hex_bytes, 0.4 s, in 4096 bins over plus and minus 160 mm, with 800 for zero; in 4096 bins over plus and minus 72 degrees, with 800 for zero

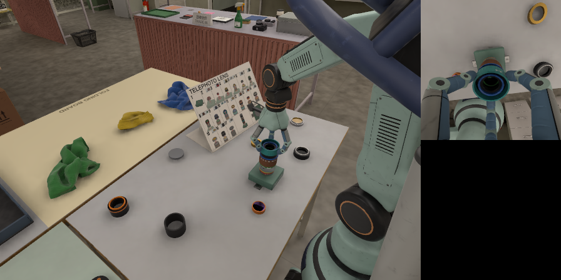R 180 549 659, 0 100 0, 97 0 26, 58, tips 0 -37 146, 32 19 146, -32 18 146. Base. Camera 701, -2 62 79, 100 4 0

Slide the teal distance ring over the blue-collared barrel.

800800877800800800B15800800800800800800800800800800800800
